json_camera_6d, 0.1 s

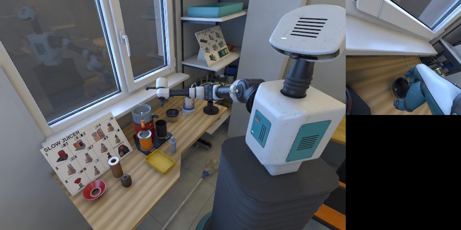R -76 -91 1316, 5 82 57, -3 -57 82, 40, tips 15 9 124, 15 84 125, 6 43 74, -10 40 66, -21 39 60. Base. Camera 884, -5 -82 -57
{"arm": {"position": [-0.076, -0.091, 1.316], "rotation": [-0.998, 0.061, 0.003, -0.032, -0.566, 0.824], "gripper": 0.040, "thumb": [0.015, 0.009, 0.124], "index": [0.015, 0.084, 0.125], "middle": [0.006, 0.043, 0.074], "ring": [-0.010, 0.040, 0.066], "little": [-0.021, 0.039, 0.060]}, "base": [0.000, 0.000, 0.000]}

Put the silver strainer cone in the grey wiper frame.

{"arm": {"position": [-0.043, -0.076, 1.367], "rotation": [-0.994, -0.017, 0.109, 0.099, -0.572, 0.814], "gripper": 0.039, "thumb": [0.015, 0.010, 0.124], "index": [0.015, 0.084, 0.125], "middle": [0.006, 0.043, 0.074], "ring": [-0.010, 0.040, 0.066], "little": [-0.021, 0.040, 0.059]}, "base": [0.000, 0.000, 0.000]}
